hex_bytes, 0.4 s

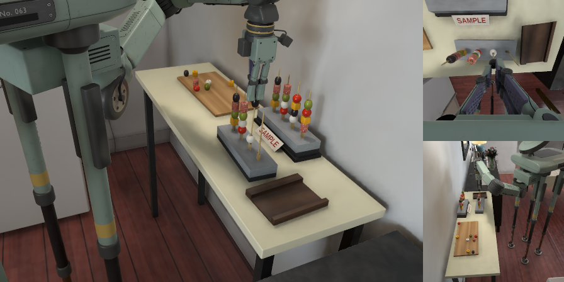R 120 388 866, 0 100 0, 35 -1 -94, 7. Base. Camera 598, 2 53 85, 100 -4 0

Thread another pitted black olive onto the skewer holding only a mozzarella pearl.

7E47FFAEC800800800ED6800800800
